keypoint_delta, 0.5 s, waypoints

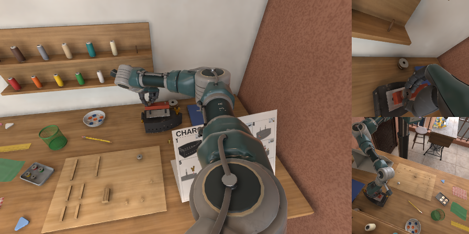R -131 526 631, 1 100 0, 59 0 81, 18, tips 15 30 124, 24 64 125, 6 62 125, -10 43 56, -22 42 51. Base. Head -60 45. Camera 704, 0 71 71, 100 0 0

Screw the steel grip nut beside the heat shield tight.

R499499501508500515498500484t501515495i499494498m500496498r500500500l501499501 B500500500
